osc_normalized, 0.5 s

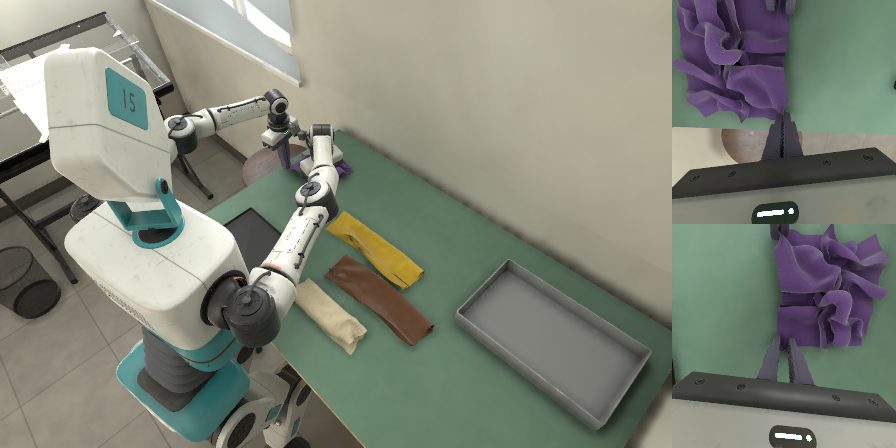R 613 42 14, 6 16 -99, 94 -35 0, 15. L 642 215 33, 2 7 -100, -100 4 -1, 2. Base. Camera -154 -631 1025, 50 41 -76, 56 -82 -7

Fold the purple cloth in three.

[0.020, -0.013, 0.003, 0.000, 0.000, 0.000, 0.87, 0.000, 0.000, 0.000, 0.000, 0.000, 0.000, 0.93, 0.000, 0.000, 0.000]
